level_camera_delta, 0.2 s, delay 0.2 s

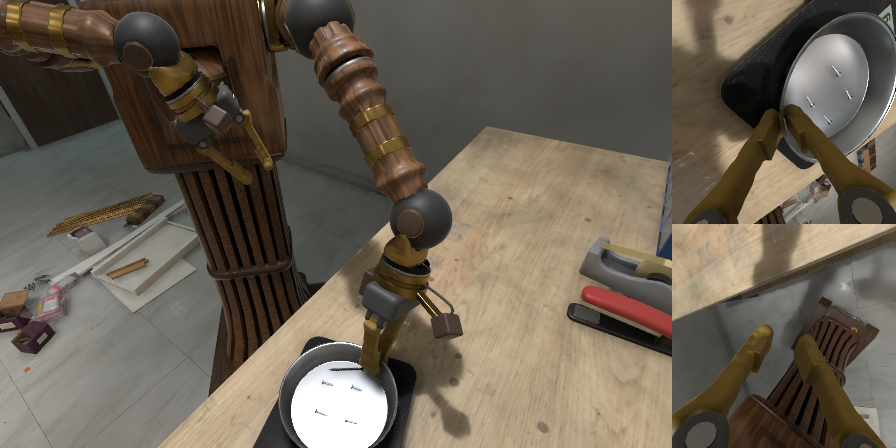R -147 273 511, 42 90 13, -86 44 -27, 24. L 25 455 281, -28 91 -30, -61 -42 -68, 3. Camera 499, -4 61 79, 100 6 0

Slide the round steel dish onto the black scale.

R500500500500500500500 L499502499500500499515
